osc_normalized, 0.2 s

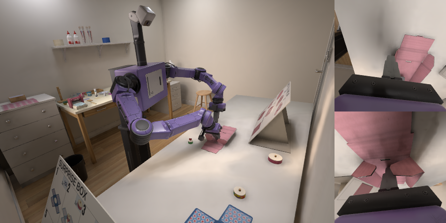R 523 -27 20, 26 50 -82, -95 27 -14, 0. L 486 112 56, -4 -17 -98, 96 -27 1, 0. Camera 666 -903 552, -43 82 -37, 90 43 -9

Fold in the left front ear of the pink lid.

[0.000, 0.000, 0.000, 0.000, 0.000, 0.000, 0.99, 0.000, 0.000, 0.000, 0.000, 0.000, 0.000, 1.00]
